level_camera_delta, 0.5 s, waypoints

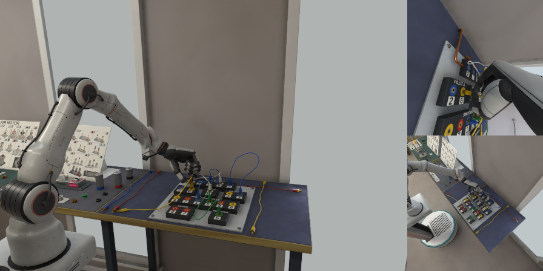R -63 558 1263, 44 78 -45, 72 -1 69, 0, tips 24 55 156, 27 73 157, 9 61 105, -14 57 94, -30 55 85. Base. Camera 1477, -1 26 97, 100 2 0

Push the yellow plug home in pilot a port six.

R498520493500500501500t506534476i507470476m500499494r500500494l501501494 B500500500
